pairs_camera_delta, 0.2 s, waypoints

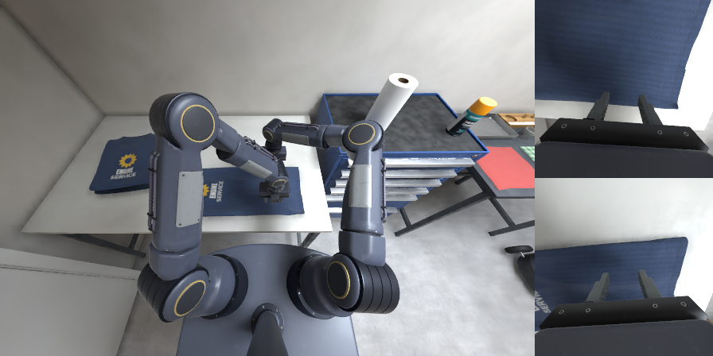R 25 -52 852, 0 57 82, 100 -1 1, 52. L 26 92 760, -1 48 88, 100 -1 1, 52. Base. Head 0 57. Camera 1586, 0 -54 -84

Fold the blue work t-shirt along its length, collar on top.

R: position x=+0 y=+2 z=+2 | L: position x=-1 y=+1 z=+2 | base forward=+0 left=+0 turn_left=+0.0
